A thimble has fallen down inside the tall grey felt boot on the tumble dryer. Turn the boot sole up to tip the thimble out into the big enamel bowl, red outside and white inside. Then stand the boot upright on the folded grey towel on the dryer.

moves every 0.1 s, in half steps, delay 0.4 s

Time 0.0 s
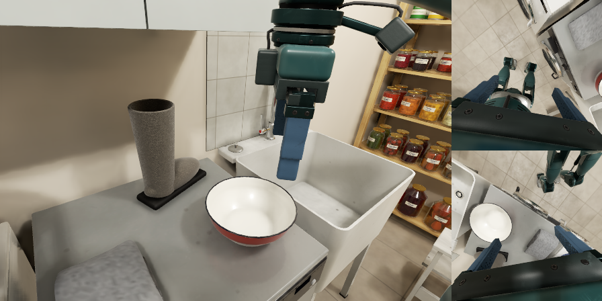C528 R519536319499600500487500401110e593496326 L500536234499600500513500599110e489496161

hold
R503504510502494504500
R508512526505484511500
R509524541511470518500
R507536555521456523500
R500540557526448522500
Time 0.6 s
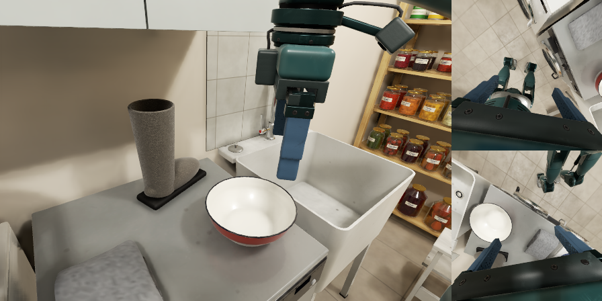C528 R519536320499600501487500401110e593496326 L500536234499600500513500599110e489496161

R491542556531444518500e535564513
R483542557537446514500
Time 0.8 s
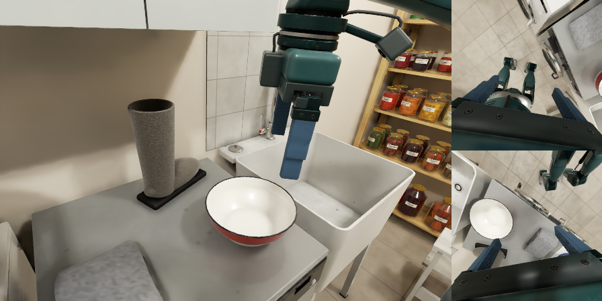C528 R520538323494600503494502400110e596499328 L500536234499600500513500599110e489496161

R479542559540448510500
R472544562544450505500
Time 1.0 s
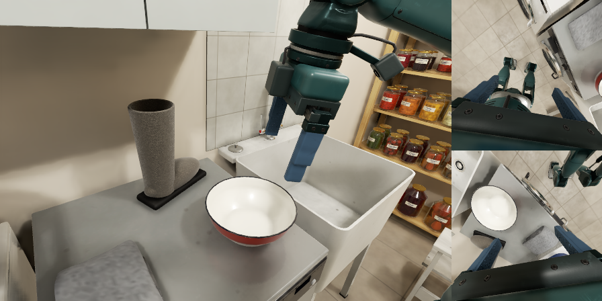C528 R521542329484598509512511401110e600508331 L500536234499600500513500599110e489496161

R464546566546452504500
R454546566549456504500
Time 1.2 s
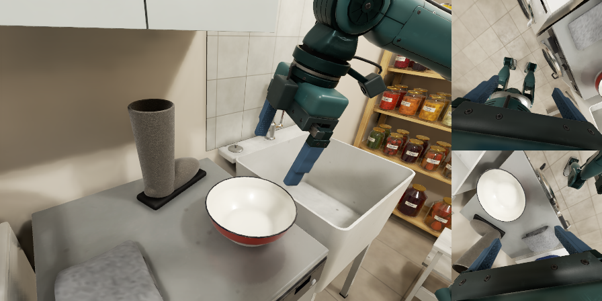C528 R520546335475595516530524408110e604515333 L500536234499600500513500599110e489496161

R450546562550458502500
R444546556550460499500
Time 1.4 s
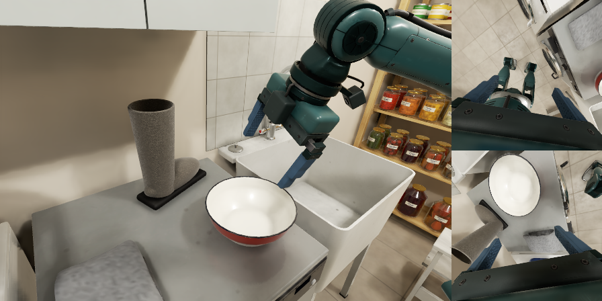C528 R517551341468591525546538420110e607520333 L500536234499600500513500599110e489496161

R442544549551460495500
R441546544551462491500
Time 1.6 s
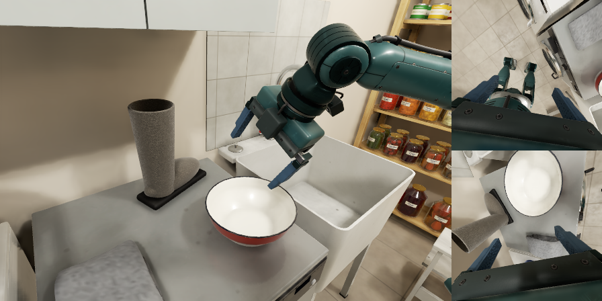C528 R513556348461586534558551437110e608522333 L500536234499600500513500599110e489496161

R440546541551464488500
R439546540551468485500
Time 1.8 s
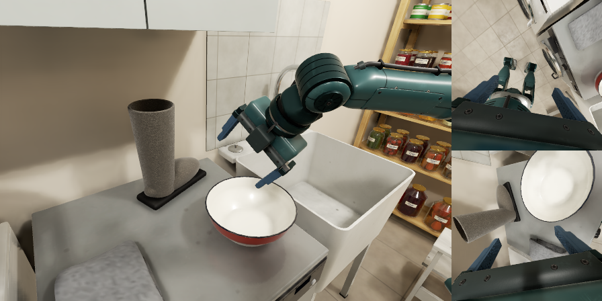C528 R507561355455578543566562457110e607523334 L500536234499600500513500599110e489496161

R439544540552472483500
R439542540556478481500
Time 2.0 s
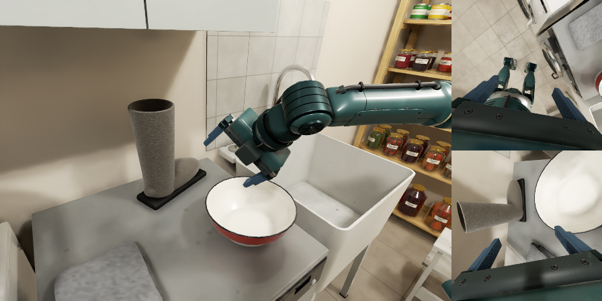C528 R501565360450571550572566479110e604523336 L500536234499600500513500599110e489496161

R438538541559484481500
R436532540560488482500
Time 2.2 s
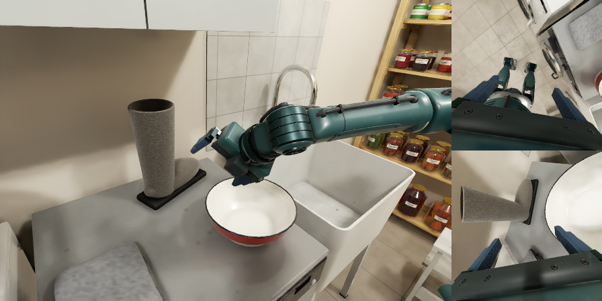C528 R494570364446563556577564501110e599524339 L500536234499600500513500599110e489496161

R438528537561494480500
R442524532561498478500
